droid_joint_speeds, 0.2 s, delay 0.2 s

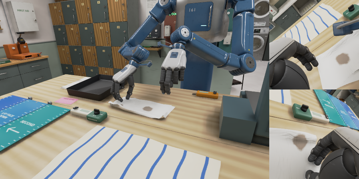R joints 26 38 -42 106 8 -91 78, 716 -310 20, 2 -1 -100, 79 -61 2, 23, tips 22 47 174, 33 91 177, 9 93 176, -14 57 89, -31 57 79. L joints 33 8 -47 105 2 -97 48, 695 -51 112, -1 1 -100, -100 0 1, 70, tips 21 -21 176, 33 -112 178, 9 -112 178, -14 -57 94, -30 -56 85. Torso joints 519. Camera 1476 151 417, -83 -42 -37, -44 90 -4

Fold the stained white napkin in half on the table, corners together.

[0.00, 0.00, 0.00, 0.00, 0.00, -0.01, 0.00, 0.66, -0.002, -0.014, 0.002, 0.000, 0.000, 0.000, 0.000, 0.000, 0.000, 0.000, -0.001, 0.010, 0.001, 0.001, 0.007, 0.00, 0.00, 0.00, 0.00, 0.00, 0.00, 0.00, 0.48, 0.000, 0.000, 0.000, 0.000, 0.000, 0.000, 0.000, 0.000, 0.000, 0.000, 0.000, 0.000, 0.000, 0.000, 0.000, 0.000]
